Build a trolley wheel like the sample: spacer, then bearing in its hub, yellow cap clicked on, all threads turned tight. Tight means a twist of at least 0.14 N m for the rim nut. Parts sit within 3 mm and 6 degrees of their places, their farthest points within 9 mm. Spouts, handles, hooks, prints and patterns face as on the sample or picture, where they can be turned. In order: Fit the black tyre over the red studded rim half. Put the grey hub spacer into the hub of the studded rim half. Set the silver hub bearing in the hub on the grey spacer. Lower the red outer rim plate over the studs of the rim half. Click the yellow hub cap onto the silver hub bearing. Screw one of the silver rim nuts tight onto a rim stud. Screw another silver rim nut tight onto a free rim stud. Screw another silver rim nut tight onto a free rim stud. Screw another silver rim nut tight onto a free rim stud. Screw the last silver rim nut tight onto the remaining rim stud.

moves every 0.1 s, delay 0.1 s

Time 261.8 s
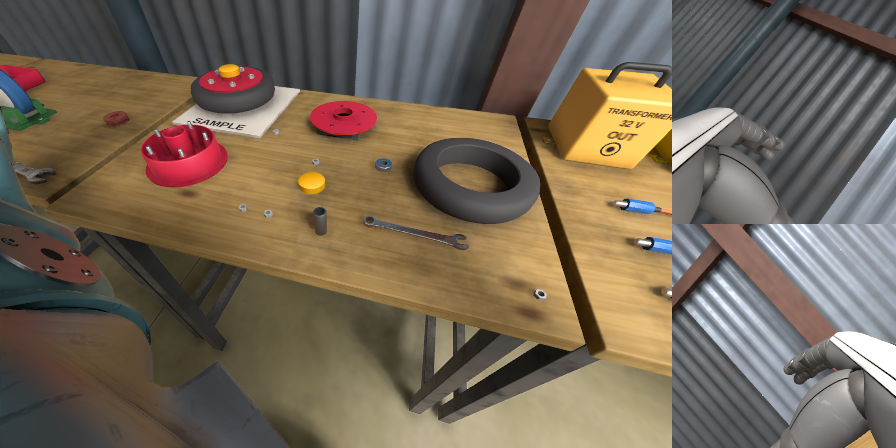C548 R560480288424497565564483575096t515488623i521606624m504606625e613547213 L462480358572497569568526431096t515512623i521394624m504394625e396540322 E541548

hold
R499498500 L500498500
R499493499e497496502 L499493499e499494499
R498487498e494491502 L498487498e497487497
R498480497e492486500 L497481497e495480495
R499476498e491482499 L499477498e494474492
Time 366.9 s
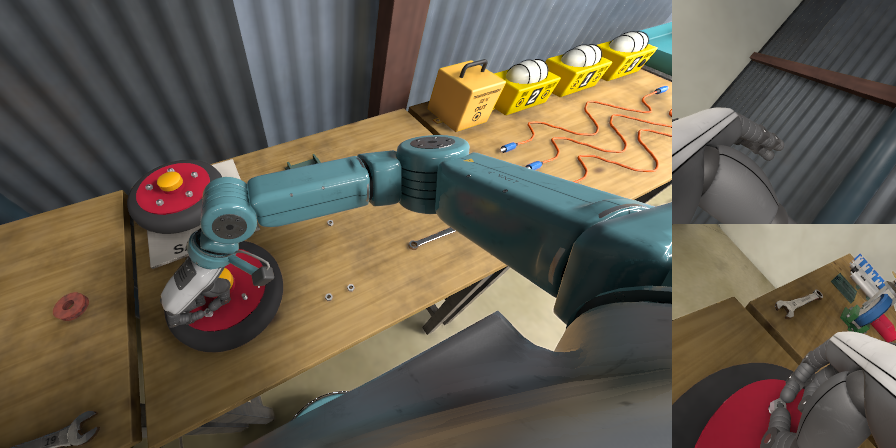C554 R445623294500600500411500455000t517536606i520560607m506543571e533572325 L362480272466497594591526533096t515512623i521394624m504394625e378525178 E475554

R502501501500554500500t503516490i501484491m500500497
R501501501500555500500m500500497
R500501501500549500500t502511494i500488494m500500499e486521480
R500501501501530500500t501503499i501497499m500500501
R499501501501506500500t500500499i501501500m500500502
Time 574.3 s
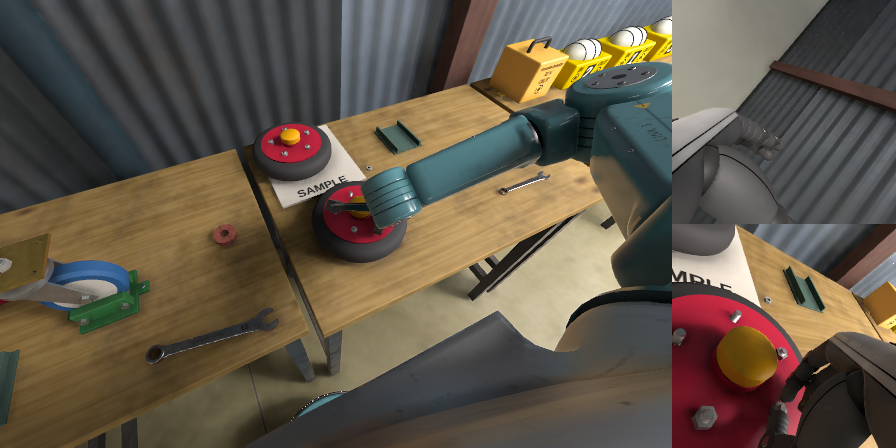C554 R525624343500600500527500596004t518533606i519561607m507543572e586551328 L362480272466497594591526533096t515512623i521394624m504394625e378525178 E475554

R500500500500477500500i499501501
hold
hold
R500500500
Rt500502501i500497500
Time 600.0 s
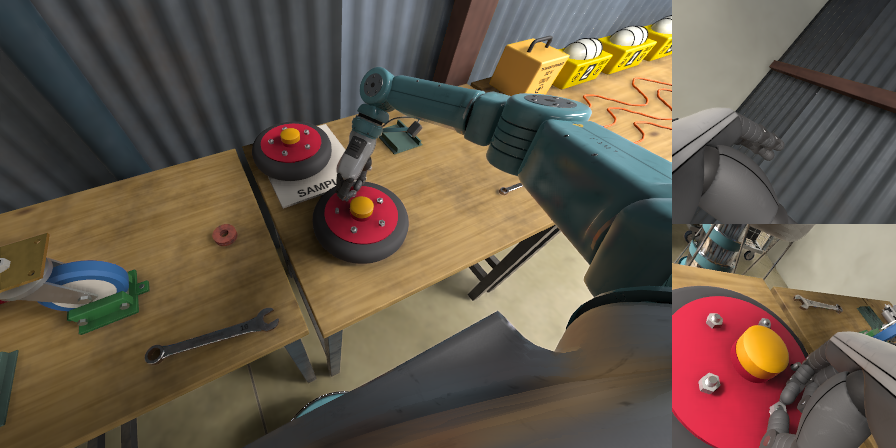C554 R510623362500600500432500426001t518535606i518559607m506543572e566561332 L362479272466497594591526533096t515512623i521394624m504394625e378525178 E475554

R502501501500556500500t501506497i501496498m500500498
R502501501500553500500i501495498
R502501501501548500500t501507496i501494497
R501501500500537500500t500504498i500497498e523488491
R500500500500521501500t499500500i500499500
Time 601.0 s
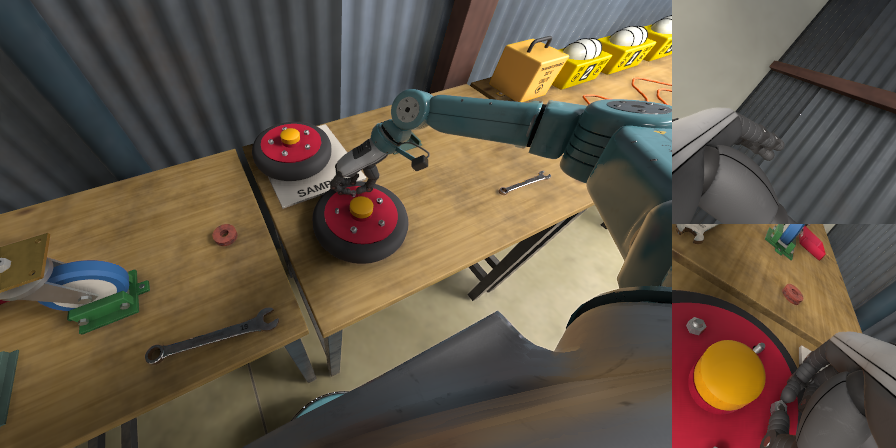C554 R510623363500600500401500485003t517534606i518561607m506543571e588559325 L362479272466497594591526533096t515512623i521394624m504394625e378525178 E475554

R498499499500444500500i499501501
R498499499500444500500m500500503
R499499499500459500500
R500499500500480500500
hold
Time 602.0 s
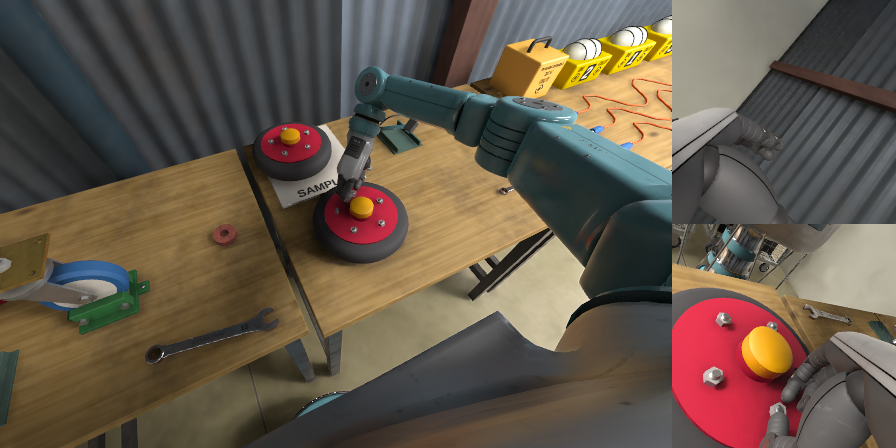C554 R510623362500600500447499415006t517532606i518562608m507543574e562562332 L362479272466497594591526533096t515512623i521394624m504394625e378525178 E475554

R500501501501521500500t501506498i501494498m500500499e524499497
R501501501501542500500t500501500i500498500m500500501
R502500501500554500500t500502499i500497499m499500500
R502500501500557500500t501509495i502491495m500500498
R501500501500554501500t503517490i504483489m500500497e547491484
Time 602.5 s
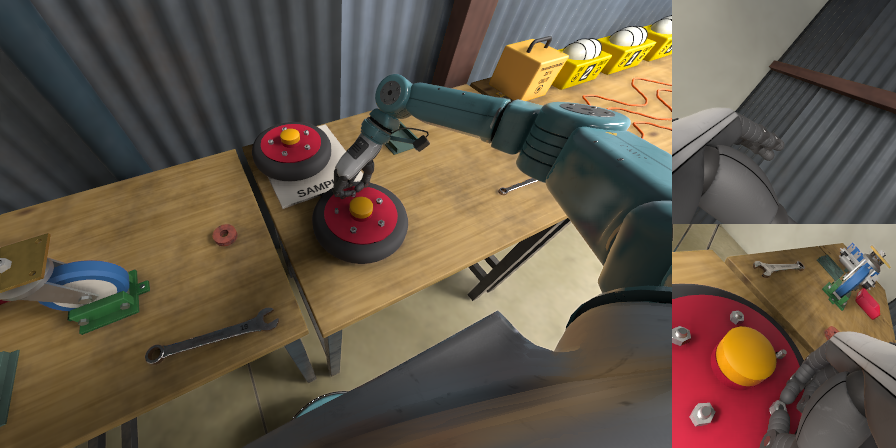C554 R510623363501600500409501458002t517535606i518560608m506543574e576562329 L362480272466497594591526533096t515512623i521394624m504394625e378525178 E475554

R501501500500549501500t503520487i504481487m500500497
R501500500500537501500t501511494i502490494m500500499
R500500499500520501500t499500500i500500501m500500502
R499500499500498501500t499499500i500501500
R499501500500476500500t500498500i500502500
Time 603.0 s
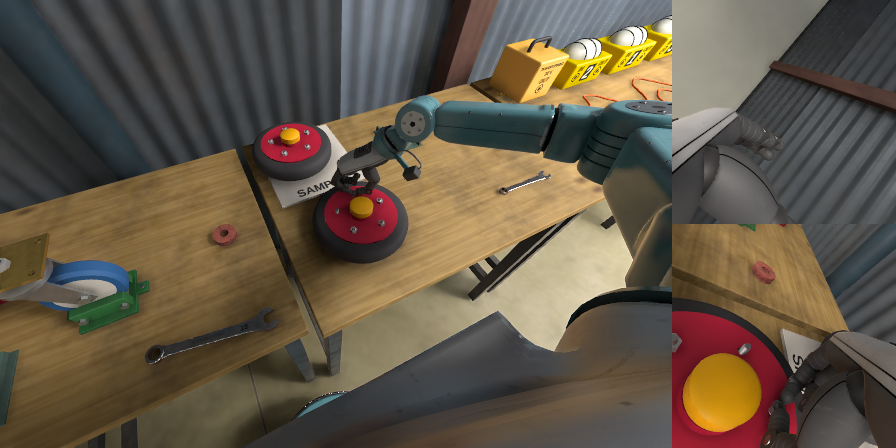C554 R510623363500600500402500519002t518535606i518559608m506543572e592558323 L362479272466497594591526533096t515512623i521394624m504394625e378525178 E475554

R499501500500461500500t500498500
R499500499499451500500t500499500
R499499499499446500500t500499500i500501500m500500501
R498499499500443500500e444501517
R499500499500445500500t500502501i500498500
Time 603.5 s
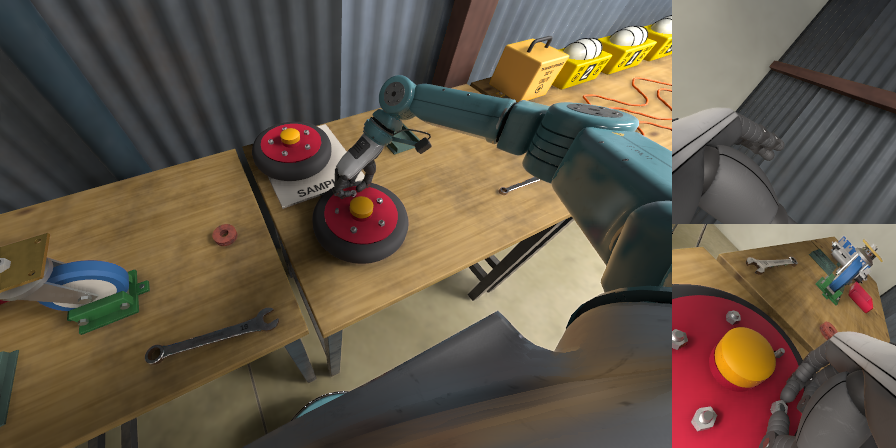C554 R510623363500600500417500445004t518533606i518562608m506543574e578562328 L362479272466497594591526533096t515512623i521394624m504394625e378525178 E475554

R499499499500462500500t500502500i500498499
R500499499500485499500t501508497i501492496m500500498
R501500501501516499500t500499500i500497500m500501500
R501501501501541499500t501507496i501494497m500500499e545500492
R501501501500554499500t502514492i502490495m500500497
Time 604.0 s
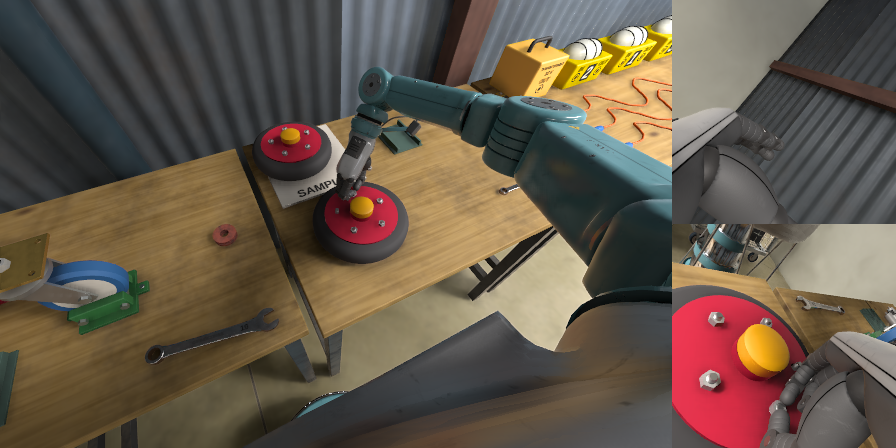C554 R509623363500600500434500425000t517534606i519556606m506543573e565562332 L362479272466497594591526533096t515512623i521394624m504394625e378525178 E475554

R502501501500557500500i502490494
R501500500500553501500t502515492i501491496m500500497
R501500500500549501500t500497503i499506505m500500502e537489486
R500500500500539501500t500491504i498510504m500500504
R500500499500523501500i496511504
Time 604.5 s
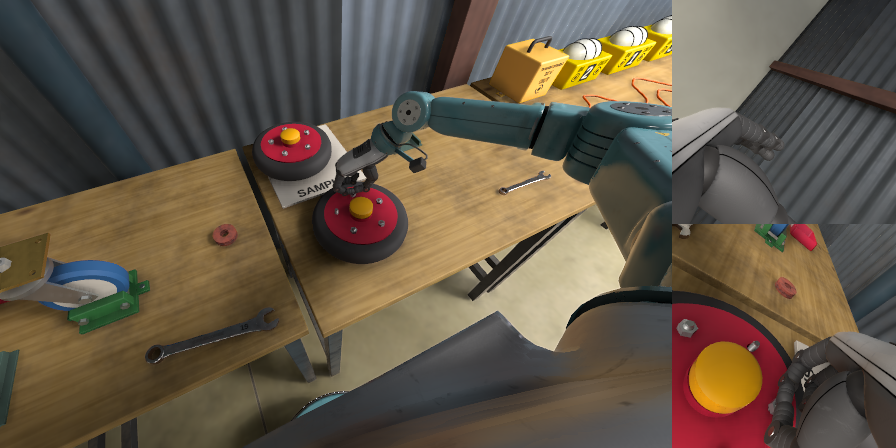C554 R510623363501600500400501507000t518540604i521553605m506543571e589560325 L362479272466497594591526533096t515512623i521394624m504394625e378525178 E475554

R500501500500502500500t500492502i497509502
R500502500500480500500
R499501500500464500500i499501500
R499500499500453501500i500499500
R498499499500447501500
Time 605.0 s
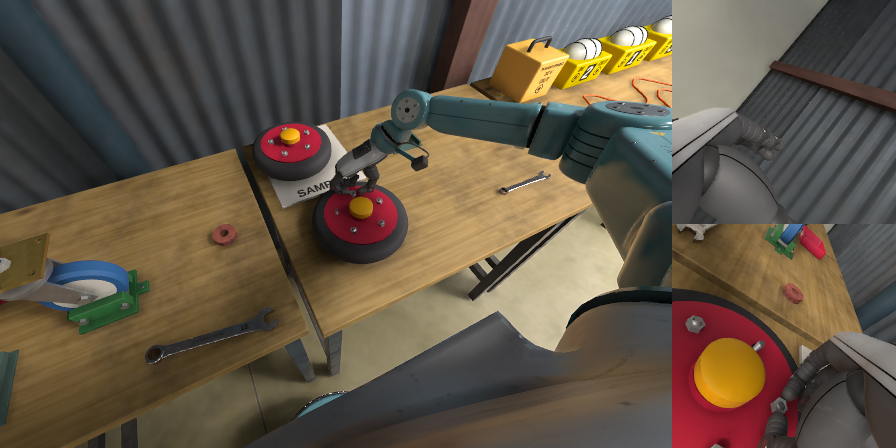C554 R510623363501600500401501485007t518531607i518563608m506543574e588560325 L362479272466497594591526533096t515512623i521394624m504394625e378525178 E475554

R498499499500443500500
R499499499500443500500t500501500i500499500e439497516
R499499499500458500500t500505500i501495500
R500499500500480499500
R501501501501510499500t500502500i500499500
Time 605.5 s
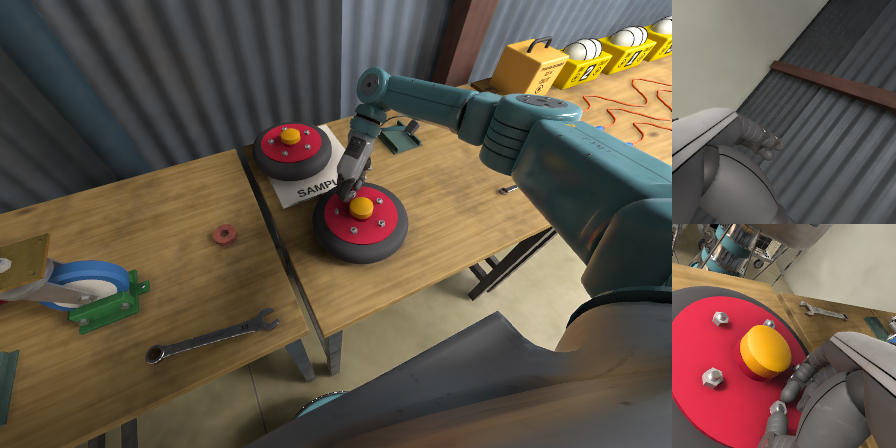C554 R509623362499600499447499415003t518534607i518560608m506543574e564561332 L362480272466497594591526533096t515512623i521394624m504394625e378525178 E475554

R502501502501537499500t500505497i501495497m500500499
R502501502500553499500t501513492i502487492m500500497e556500487
R502501502500557500500t502514492i503486491
R502500502500554500500t502514492i503485491m500500497
R502500502500549500500t502515491i504484491m500500497
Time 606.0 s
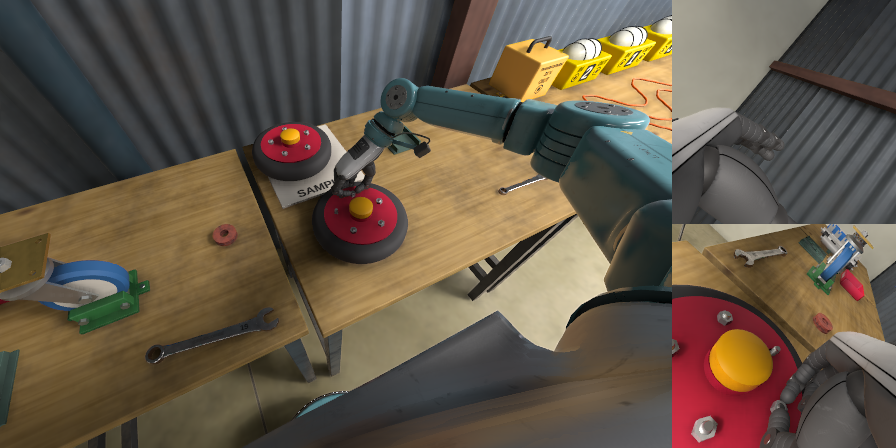C554 R510624363501600500405501470001t518536606i518560608m507543571e580561328 L362479272466497594591526533096t515512623i521394624m504394625e378525178 E475554

R501500501500542501500t501511494i502488494m500500498e528488489
R501500501501527502500t500503498i500496498m500500501
R500500501500508501500t500499500i500501500
R500501501500484500500t500498500i500502500
R500501500500466500500
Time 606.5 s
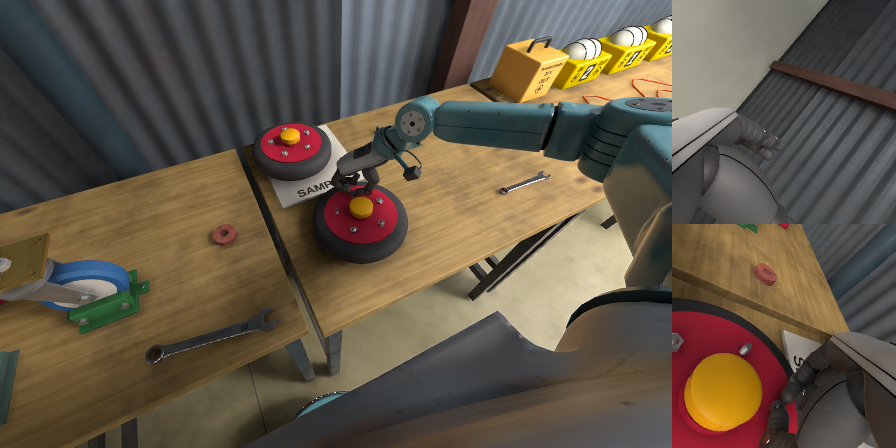C554 R510623363501600500401501515002t518535606i518560608m507543571e592558324 L362479272466497594591526533096t515512623i521394624m504394625e378525178 E475554

R499500499499455500500
R498499499500448500500i500501500
R498499499500444501500
R499500499500443501500m500500502e441499516
R499500499500455500500t499502500i500497500m500500503
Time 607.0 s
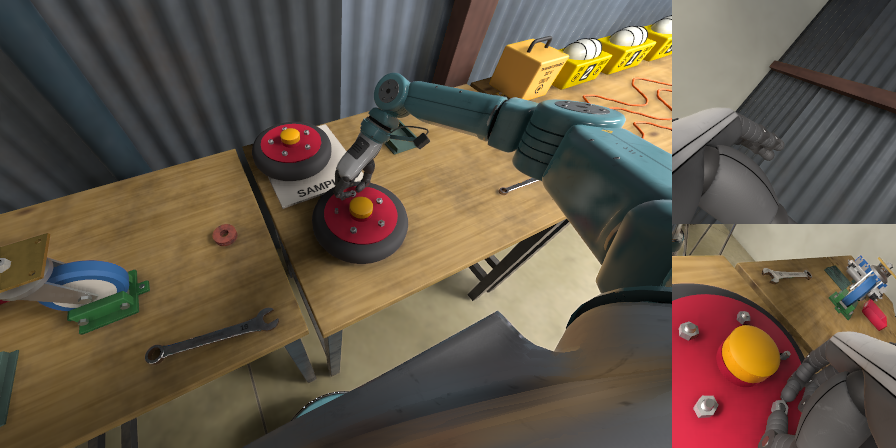C554 R510623363499600500424499435005t518533606i518562608m507543571e575562330 L362479272466497594591526533096t515512623i521394624m504394625e378525178 E475554

R499499500501475499500t500506497i501494497m500500502
R501500500501503499500t499501500i500498500m500500502
R501501501500532499500t500502499i500497499m500500501
R501501501500550499500t501510495i502490495m500500498
R501500502500557500500t503518489i504483489m500500497e557496485
